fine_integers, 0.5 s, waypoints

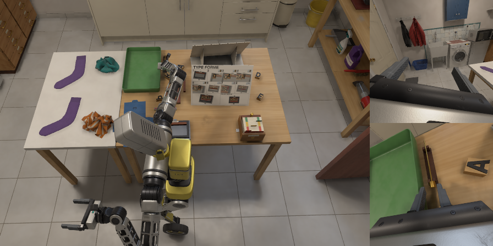R 132 -859 56, 17 -62 -77, -99 -9 -14, 29. L 368 364 448, 100 1 -7, -2 -94 -33, 110. Base. Camera -145 616 1651, 4 -52 -85, -100 -8 0
13167,-85914,5631,19230,-18443,8218,2888,36776,36386,44766,-21110,3545,-19655,11000,0,0,0

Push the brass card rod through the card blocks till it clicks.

13419,-87210,2393,19220,-18430,8218,2888,36768,36423,44759,-21110,3532,-19657,11000,2,1,0
